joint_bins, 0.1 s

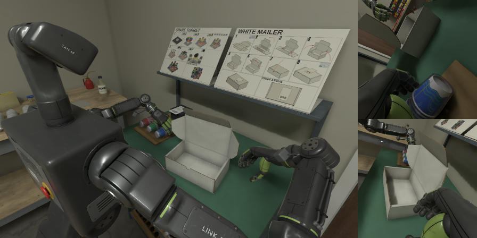R joints 15 66 10 90 113 -97 -39, 379 -396 1046, -18 31 -93, 59 80 16, 43, tips 15 18 124, 21 76 125, 4 76 125, -12 76 122, -28 78 109. L joints 56 30 -46 66 96 -76 -91, 574 131 923, 28 -21 -94, 27 95 -14, 73, tips 15 -2 125, 21 -91 125, 3 -91 126, -12 -92 121, -28 -93 108. Torso joints 457. Base. Camera -118 -460 1501, 72 51 -48, 57 -82 -1

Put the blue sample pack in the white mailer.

128 128 128 128 128 128 128 115 128 128 128 128 128 128 128 128 128 128 128 128 128 128 128 128 128 128 127 128 127 127 196 128 128 128 128 128 128 128 128 128 128 128 128 128 128 128 128 128 128 128
